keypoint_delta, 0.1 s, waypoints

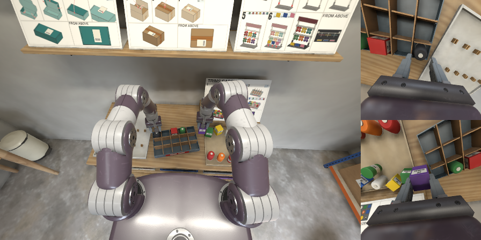R 144 776 484, 0 100 -1, -100 0 7, 43. L -166 820 482, -1 100 -1, -98 -1 -17, 47. Base. Camera 1755, 0 82 57, 100 0 0

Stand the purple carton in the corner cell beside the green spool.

R441501532487500514510499492 L501500500499500501499501500 B500501500
